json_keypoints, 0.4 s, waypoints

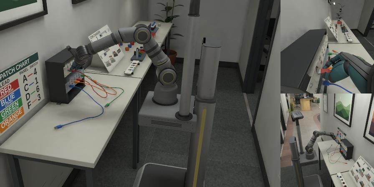R 601 39 200, 74 2 -68, -20 -95 -24, 0, tips 9 31 104, 17 51 106, 6 38 53. Base. Camera -102 1437 797, 19 -88 -44, -98 -22 2
{"arm": {"points": [512.3, 36.7, 280.8, 602.5, 48.4, 201.9, 598.5, 29.1, 197.1], "thumb": [9.3, 31.4, 103.6], "index": [16.6, 50.5, 105.7], "middle": [5.8, 38.1, 52.8]}, "base": [0.0, 0.0, 0.000]}

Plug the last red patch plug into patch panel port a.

{"arm": {"points": [517.9, 40.7, 279.9, 608.3, 52.3, 201.2, 604.4, 33.3, 196.4], "thumb": [18.4, 47.4, 97.6], "index": [16.6, 31.5, 97.7], "middle": [5.8, 37.6, 53.1]}, "base": [0.1, 0.0, 0.000]}
